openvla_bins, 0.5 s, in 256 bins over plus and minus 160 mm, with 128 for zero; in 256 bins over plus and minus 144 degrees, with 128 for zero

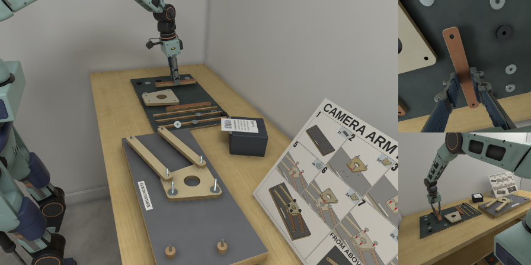R -104 -236 1277, 11 81 58, -36 -52 78, 24. Base. Camera 541, 5 -84 -53

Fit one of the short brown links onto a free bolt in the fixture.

144 114 55 128 136 133 28 128 128 128
